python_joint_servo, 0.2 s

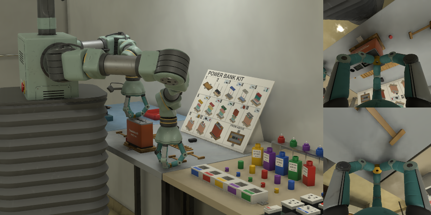R joints 95 46 -127 122 -126 71 -53, 391 -233 0, 0 0 -100, 39 -92 0, 14, tips 0 -15 131, 14 7 131, -13 7 131. L joints 92 29 -97 129 -125 102 171, 360 88 115, 0 0 -100, -21 98 0, 15, tips 0 15 132, 14 -8 132, -12 -8 131. Torso joints 350. Base. Camera -219 -1910 577, 32 93 -20, 94 -33 -1
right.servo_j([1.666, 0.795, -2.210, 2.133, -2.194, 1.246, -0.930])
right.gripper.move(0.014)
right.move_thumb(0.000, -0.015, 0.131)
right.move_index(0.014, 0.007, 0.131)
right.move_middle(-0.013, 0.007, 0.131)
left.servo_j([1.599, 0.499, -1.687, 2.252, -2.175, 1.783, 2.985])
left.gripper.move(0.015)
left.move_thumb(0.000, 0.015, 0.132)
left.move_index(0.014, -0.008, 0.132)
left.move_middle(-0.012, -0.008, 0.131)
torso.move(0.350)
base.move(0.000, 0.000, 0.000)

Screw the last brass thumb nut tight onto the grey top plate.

right.gripper.move(0.000)
right.move_thumb(0.000, -0.010, 0.128)
right.move_index(0.004, 0.001, 0.125)
right.move_middle(-0.004, 0.002, 0.125)
left.servo_j([1.648, 0.493, -1.741, 2.252, -2.131, 1.714, 2.605])
left.gripper.move(0.000)
left.move_thumb(0.000, 0.010, 0.129)
left.move_index(0.006, -0.003, 0.127)
left.move_middle(-0.007, -0.004, 0.127)
